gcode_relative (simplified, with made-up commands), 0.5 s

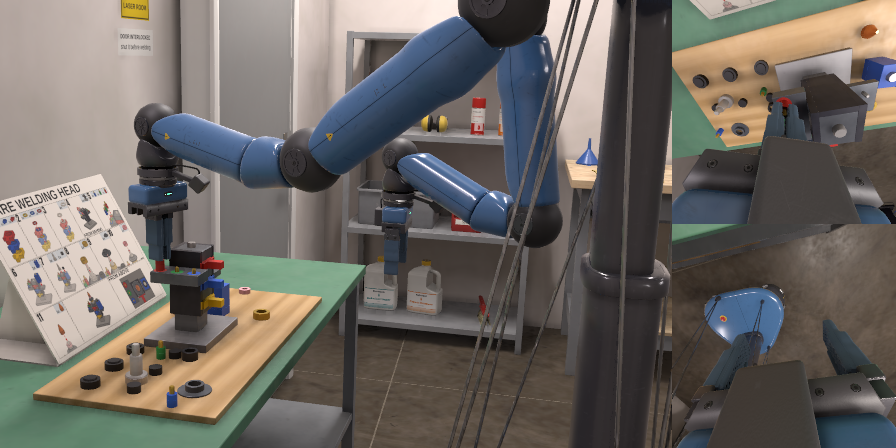R 293 -325 969, 0 0 -100, 0 -100 0, 94. L 655 30 1044, 0 0 -100, -38 -92 0, 7. Base. Camera 32 1277 1395, 23 -95 -21, -97 -24 3

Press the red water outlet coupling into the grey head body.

T2 G91 G1 X-1.1 Y0.1 Z-2.8 A0.0 B-0.2 C0.0 S17.6
